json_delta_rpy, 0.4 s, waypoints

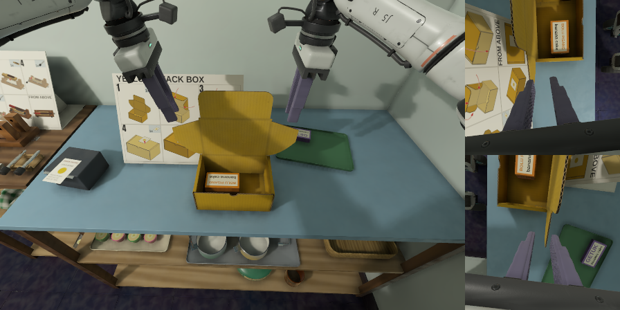R 597 -123 258, 0 6 -100, 100 0 0, 27. L 570 175 268, 5 -20 -98, -99 -13 -3, 26. Base. Head 3 46. Camera 151 5 559, 69 4 -72, 5 -100 0

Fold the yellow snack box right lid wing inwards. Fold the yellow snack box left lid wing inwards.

{"right": {"position": {"x": 12.2, "y": -3.4, "z": -18.0}, "rotation": {"roll": -1.3, "pitch": -0.5, "yaw": 1.2}}, "left": {"position": {"x": 32.6, "y": -10.3, "z": -30.0}, "rotation": {"roll": 9.8, "pitch": 2.8, "yaw": -5.7}}, "base": {"forward": -0.1, "left": 0.0, "turn_left": -0.1}, "head": {"pan": -0.1, "tilt": 0.0}}
